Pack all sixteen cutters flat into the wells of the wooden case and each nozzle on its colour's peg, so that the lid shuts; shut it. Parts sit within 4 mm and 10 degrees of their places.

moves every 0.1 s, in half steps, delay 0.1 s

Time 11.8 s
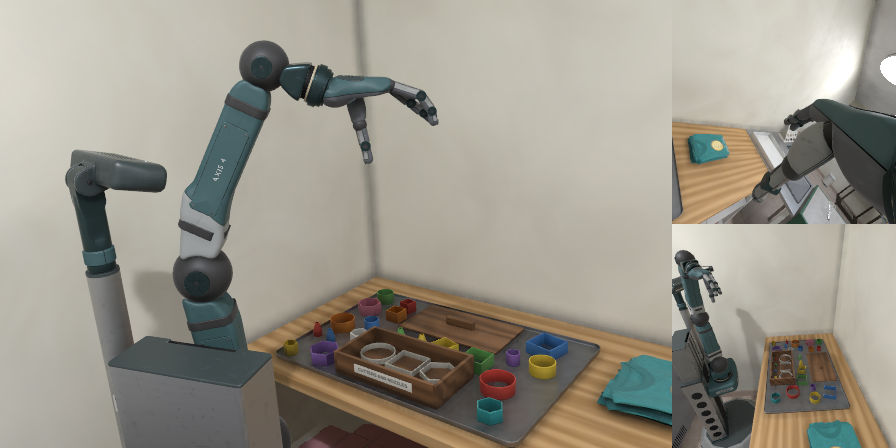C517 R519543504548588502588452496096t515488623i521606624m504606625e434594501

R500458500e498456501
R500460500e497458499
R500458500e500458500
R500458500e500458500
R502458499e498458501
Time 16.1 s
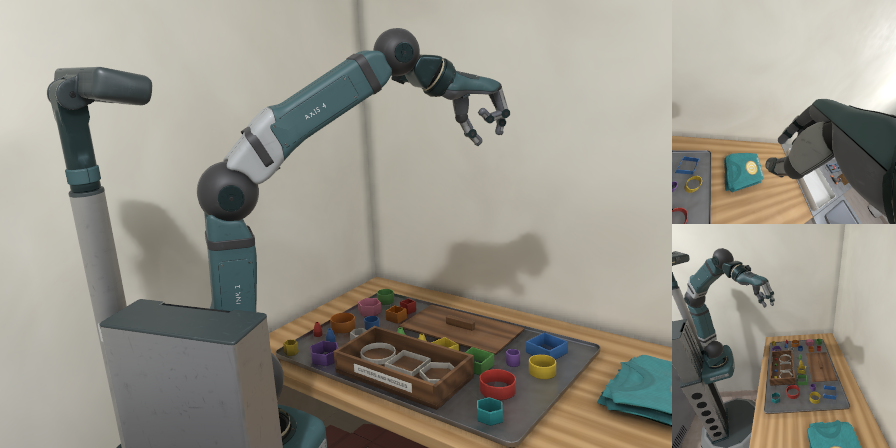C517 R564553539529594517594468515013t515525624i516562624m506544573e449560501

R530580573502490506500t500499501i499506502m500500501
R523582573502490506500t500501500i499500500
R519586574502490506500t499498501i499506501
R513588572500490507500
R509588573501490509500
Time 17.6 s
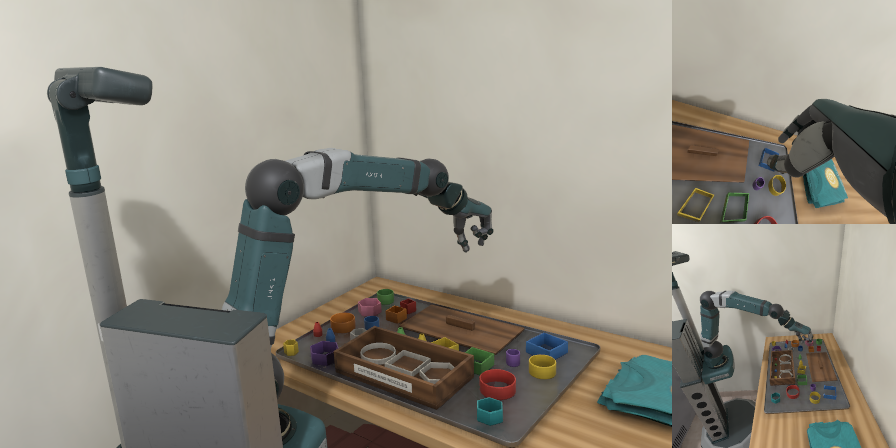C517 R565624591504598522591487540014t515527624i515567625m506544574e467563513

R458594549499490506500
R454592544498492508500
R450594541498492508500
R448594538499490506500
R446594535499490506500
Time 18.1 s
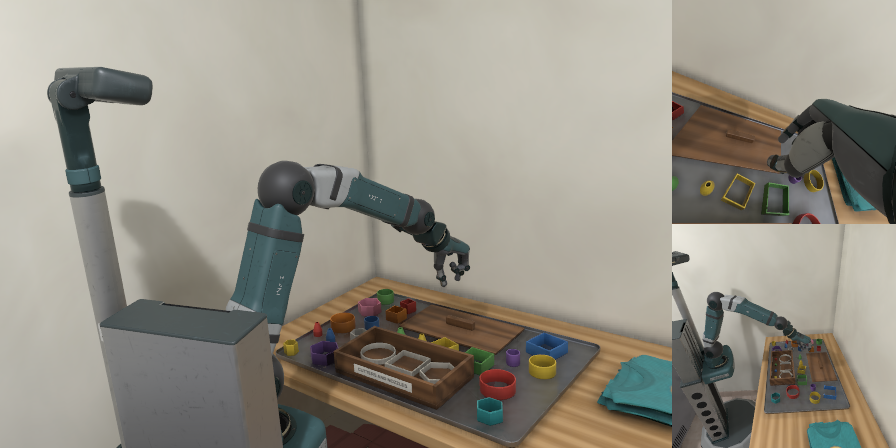C517 R553649603496598520587494548014t515527624i515567625m506544574e471565520

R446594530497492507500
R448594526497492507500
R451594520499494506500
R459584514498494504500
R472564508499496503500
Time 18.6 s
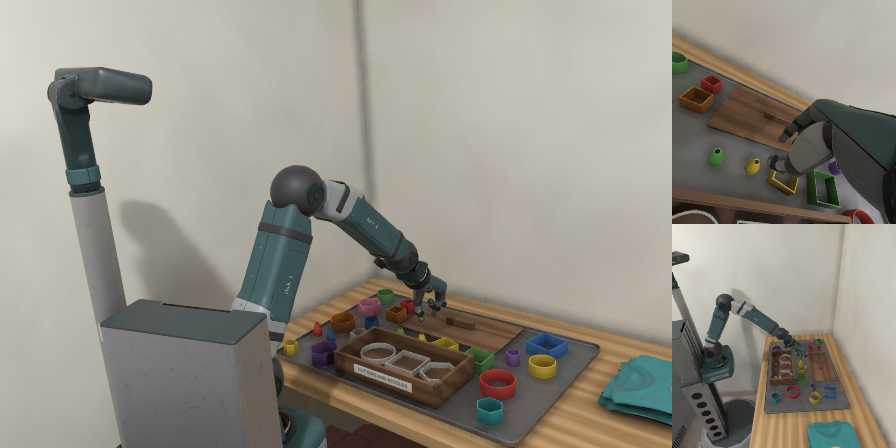C517 R540674609490598517584499554014t515527624i515567625m506544574e475569529

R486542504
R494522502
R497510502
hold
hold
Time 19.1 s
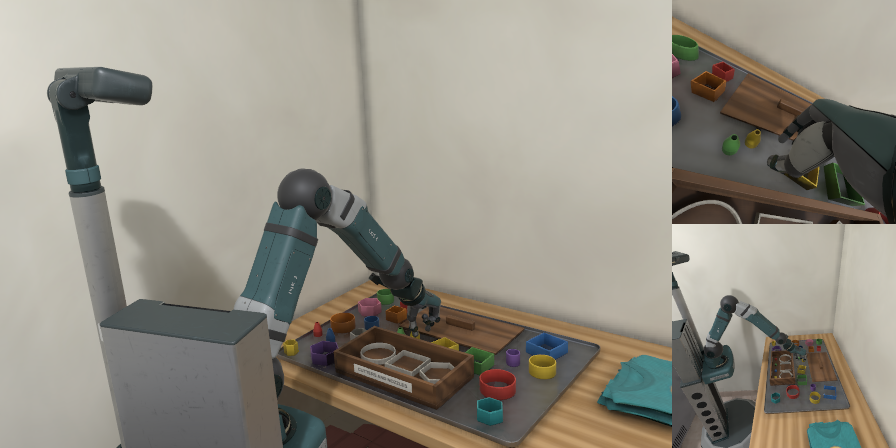C517 R537683610489598517583500555014t515527624i515567625m506544574e478572534

R500500500
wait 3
R491482504497496499500
R476466511496490498500
R451462520495482496500
R431468530494474494500
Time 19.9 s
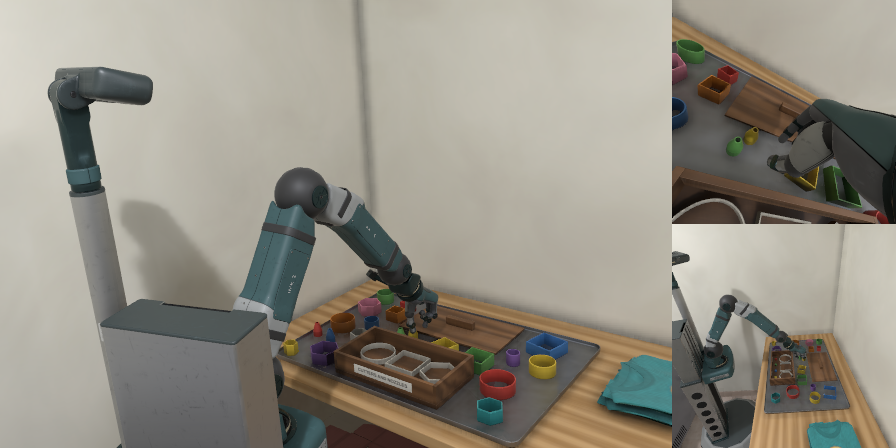C517 R535679611489598515581500558014t515527624i515567625m506544574e476571532

R418478536491468494500
R413486539491468494500
R412494540493468493500
R412498540495466492500
R411502538495466492500
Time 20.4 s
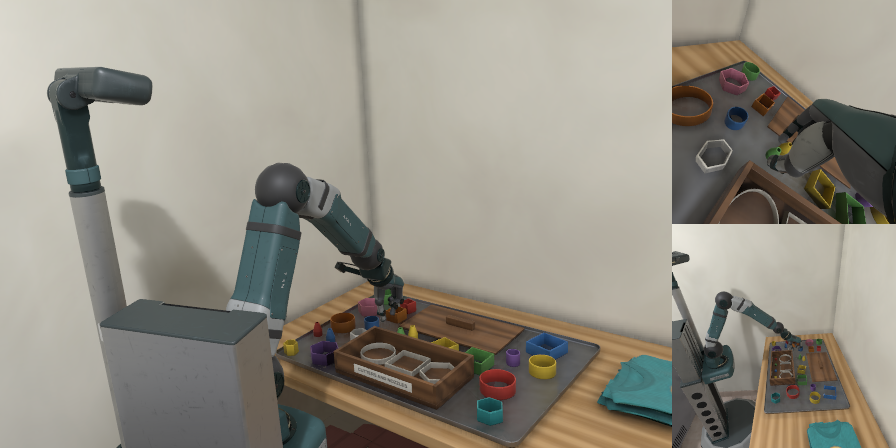C517 R515674620492600506563500578014t515527624i515567625m506544574e468568532

R411504538496468493500
R411506538496468493500
R411508538495466492500
R409512537496466491500
R409516537499468491500
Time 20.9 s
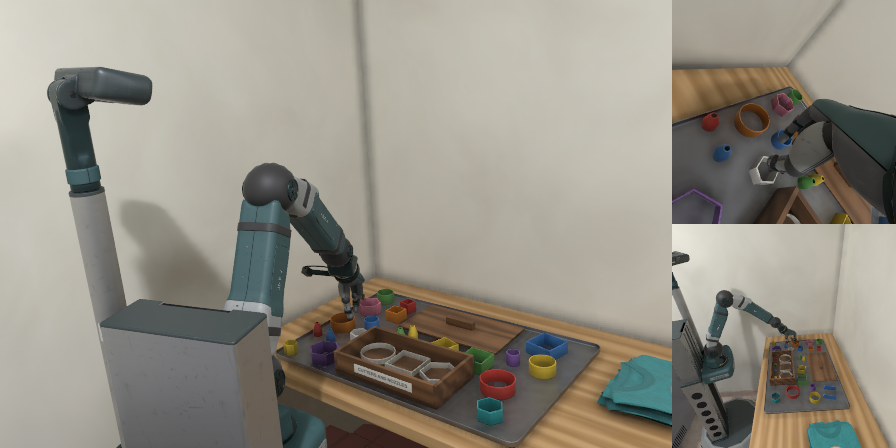C517 R493675629499600500536500593014t515527624i515567625m506544574e462569536

R413520534499470491500
R421522532497472492500
R440522524498478494500
R462520515501488497500
R478514507502494499500
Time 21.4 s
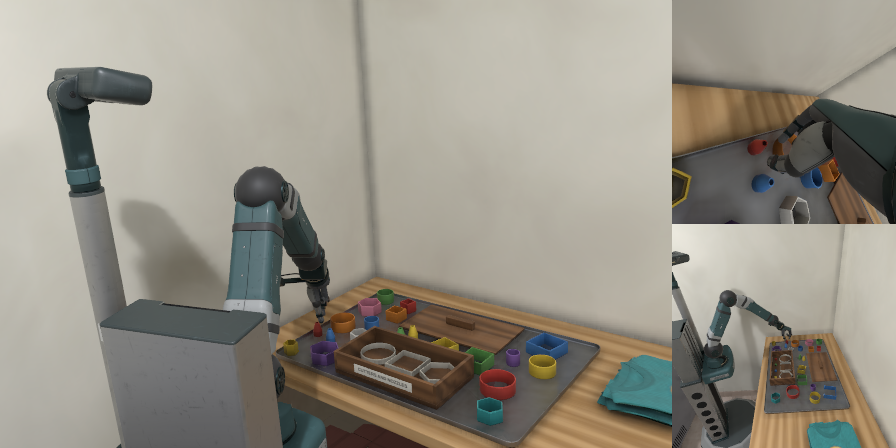C517 R473681637507600499510501600014t515527624i515567625m506544574e457571542

R488508503
hold
R498500501500500500500
hold
hold
R501510497
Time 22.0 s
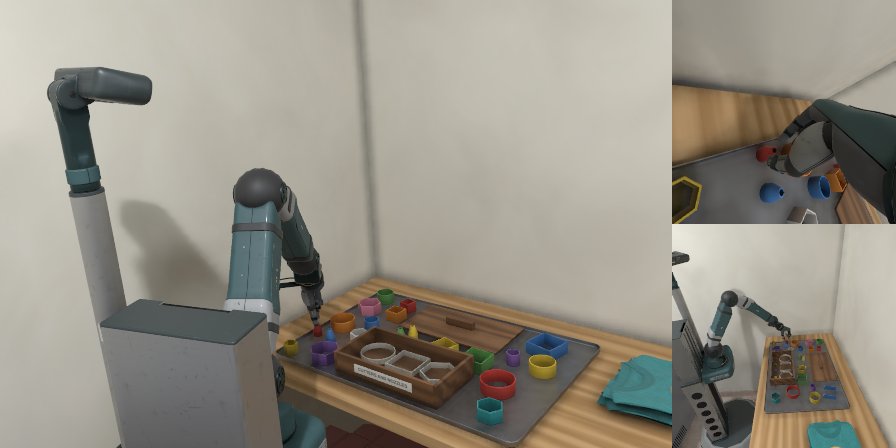C517 R470683639508600499507500600014t515527624i515567625m506544574e456572544

R501520497
R500522500
R500518500
hold
hold
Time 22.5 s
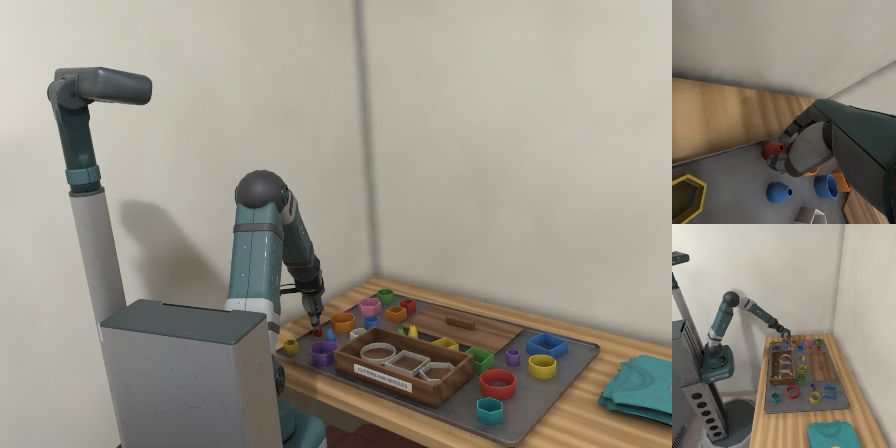C517 R470687638508600499507500600014t515527624i515567625m506544574e457574546

R500500500
hold
Rt500505500i500497500
hold
Rt500505500i500496500
Rt500504500i500496500
Rt500504500i500496500
Rt500504500i500496500
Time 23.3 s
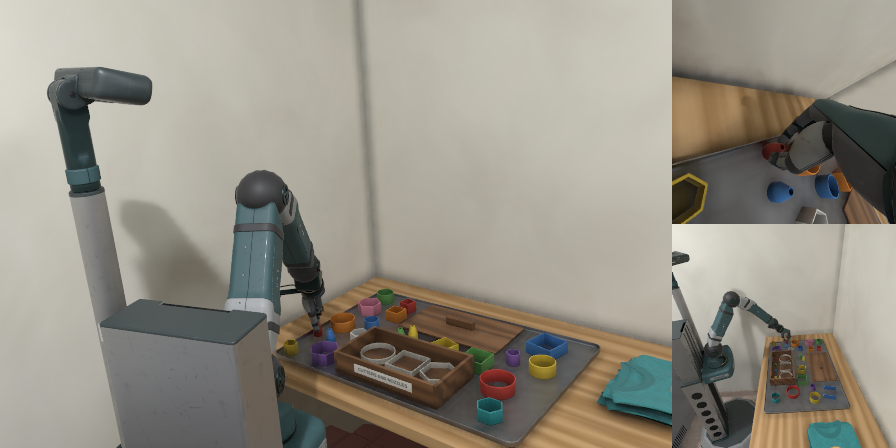C517 R470687638508600499507500600006t515532624i516563625m506544574e457574546

Rt500501499i500499499
Rt501504498i501496498m500500498
R500496500m500500497
R501478497t500505499i500495499
R505460492m500500497
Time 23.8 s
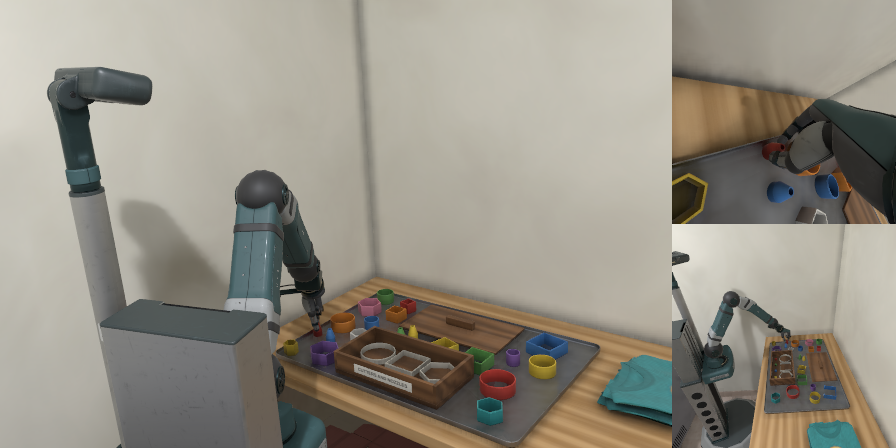C517 R470687638508600499507500600004t515533624i516561625m506544573e457574546

R517446470496504500500m500500497
R530442450493506500500m500500497
R538450433491510501500
R543460423491512501500m500500497
R549470417489512502500
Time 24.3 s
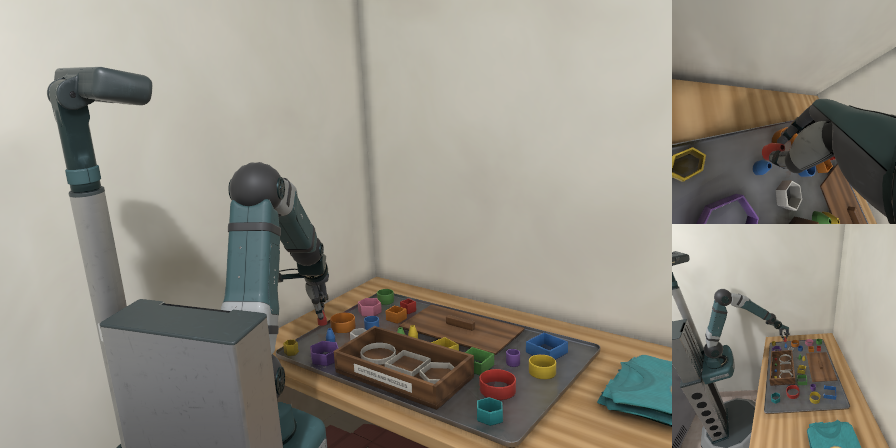C517 R475674629508600495511504599004t515533624i515561625m506544568e456567534

R551476413488514500500
R553484412487514501500
R553492412488516503500
R554500411488518503500
R553510412489518502500
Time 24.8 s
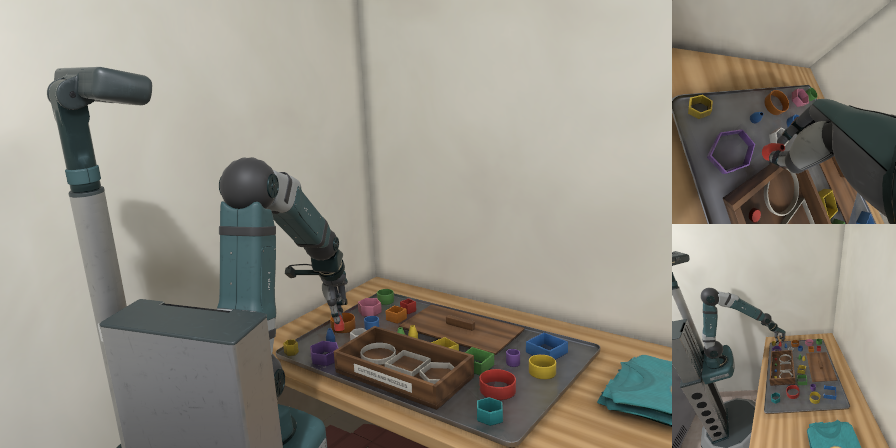C517 R487668606505599485524513596004t515533624i515561625m506544566e455562517

R549526421489518502500
R542540435492516503500
R527542461
R514536484
R507524496498500501500
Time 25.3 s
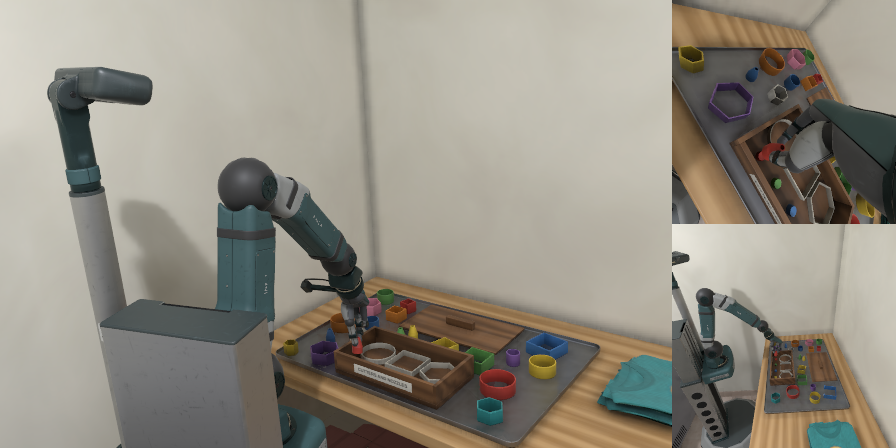C517 R497675588500598478537520591004t515533624i515561625m506544566e456561513

R503512498
R502504499500500500500
hold
hold
hold
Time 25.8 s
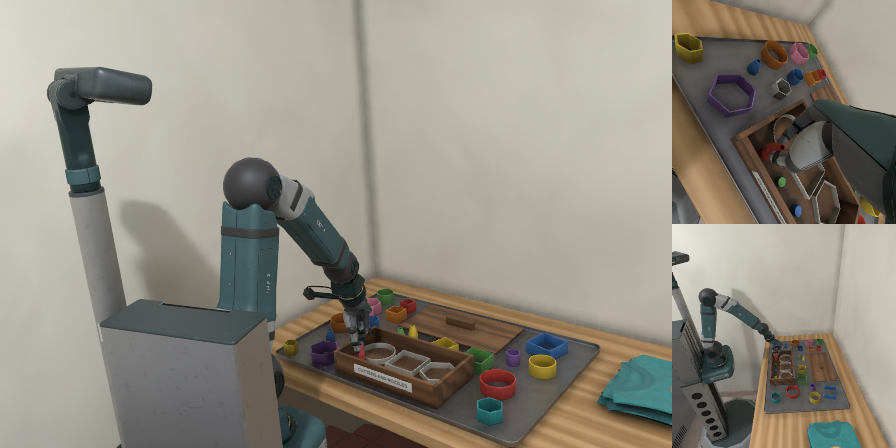C517 R497679587500597478537521591004t515533624i515561625m506544566e457562515

R500504500
R500510500
R499518498
R499524498
R499520498
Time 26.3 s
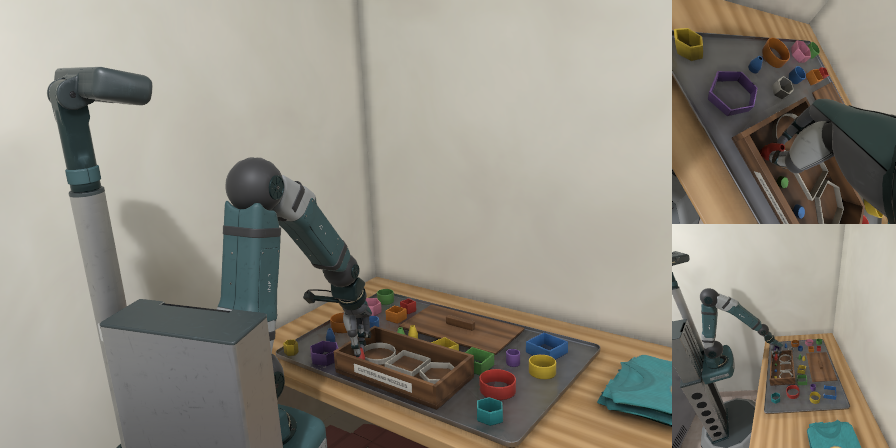C517 R497681587500597478537521591004t515533624i515561625m506544566e458562517

R500512500
hold
R500502500
hold
hold
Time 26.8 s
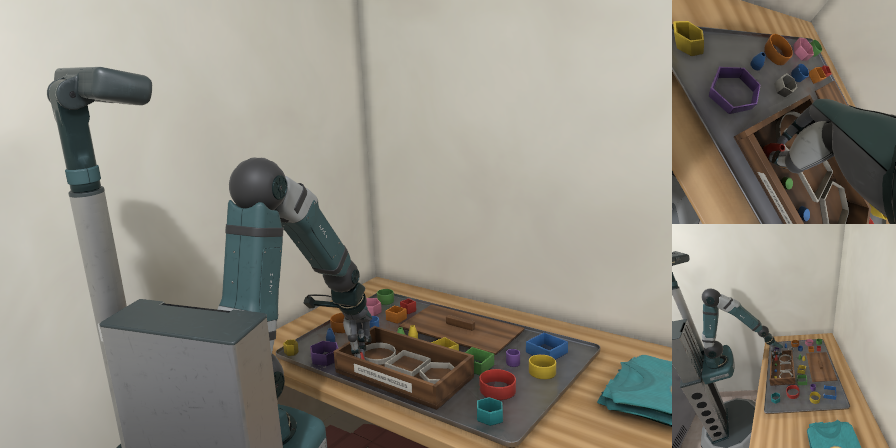C517 R497684587500597478537521591004t515533624i515561625m506544566e459563519

Rt500504499i500497499
Rt500501500i500499500
Rt500499500i500501500
Rt500497500i500503500
Rt500497500i500504500
hold
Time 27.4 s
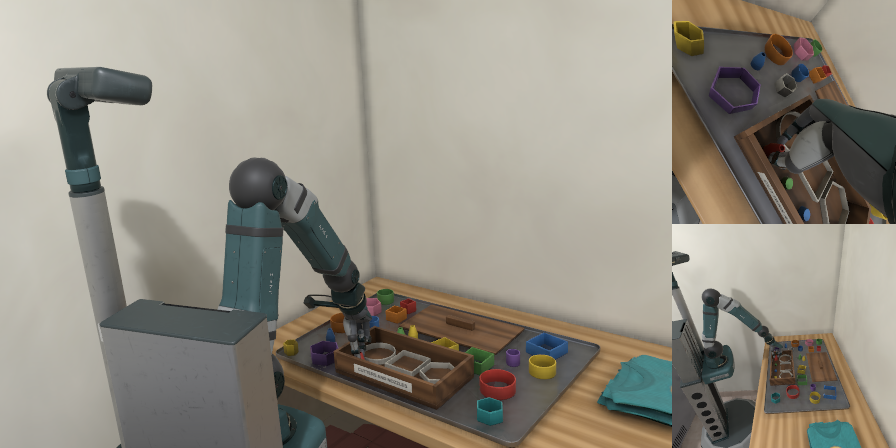C517 R497684587500597478537521591007t515531624i516562625m506544566e459563519

Rt500498500m500500502
Rt500498500m500500505
R500496500
R497480507m500500505
R491460520503498501500m500499503
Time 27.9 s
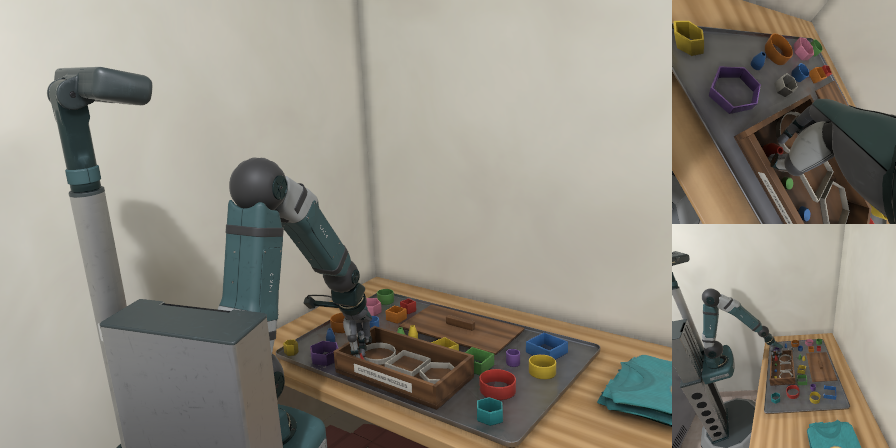C517 R497684587500597478537521591011t515528624i515566625m506544570e459563519

R480450543507498500500m500500502
R468454565513498501500m500500502
R459466584515500502500
R455480593517500504500
R454496596518502505500
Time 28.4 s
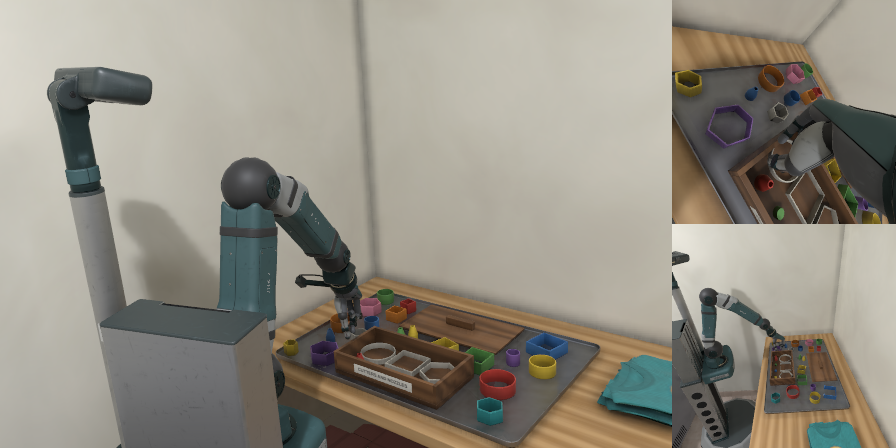C517 R492673600499599485535514592011t515528624i515566625m506543574e456562517

R453510594519502507500
R455526586519502507500
R461538573516502506500
R474542548510502505500
R487538525
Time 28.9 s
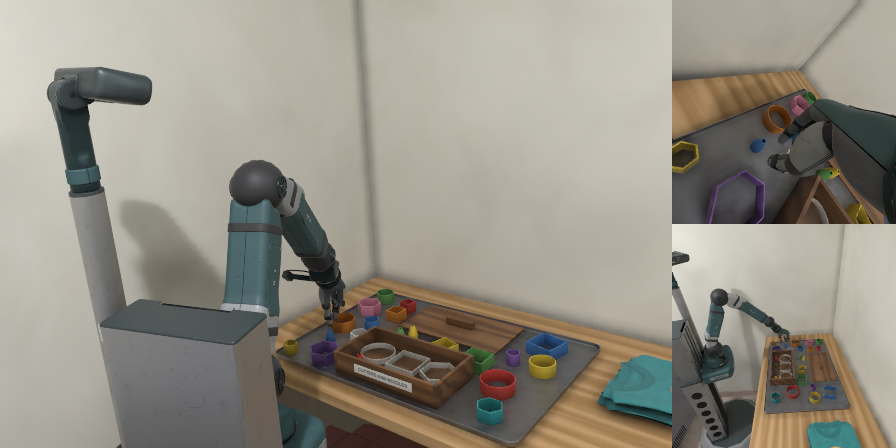C517 R481677624494600500536502593012t515528624i515566625m506543574e458566531

R494524509
R498512504503500501500
hold
R500502500
hold
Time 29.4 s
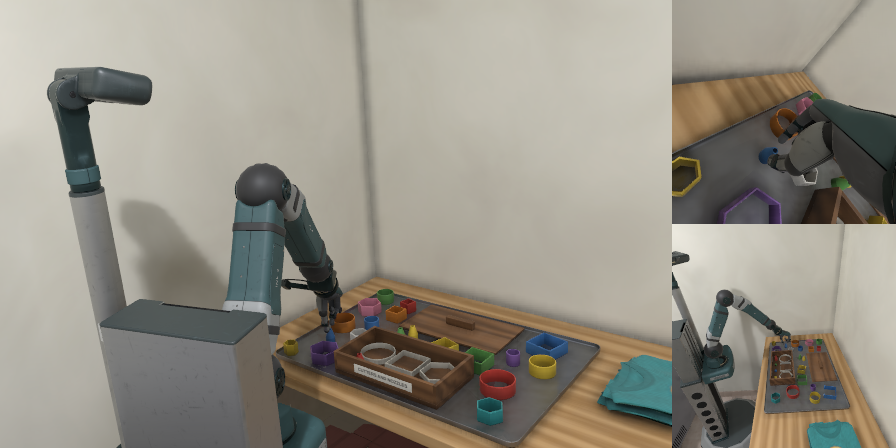C517 R479682627493600503537500593012t515528624i515566625m506543574e459569537

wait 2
R499510498t501498500i500502500
R499520498
R500524500
R500518500
R500510500
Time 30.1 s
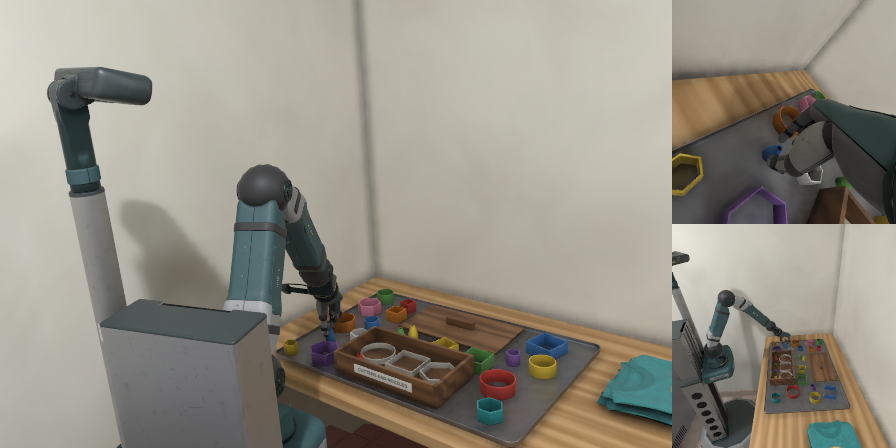C517 R479686627493600503537500593014t515526624i516567625m506543574e459570539

hold
hold
hold
Rt500506500i500496500
hold
Ri500496500
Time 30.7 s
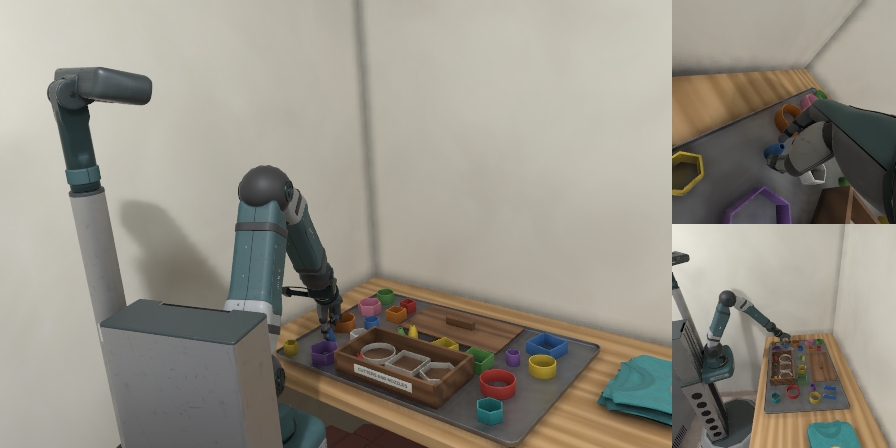C517 R479687627493600503537500593011t515528624i516566625m506543574e460570540

Rt500505500i500496500
Rt500504500i500496500
Rt500504500i500495500
Rt500502499i500497499
Rt500504498i501495498m500500497
R502490496t500505498
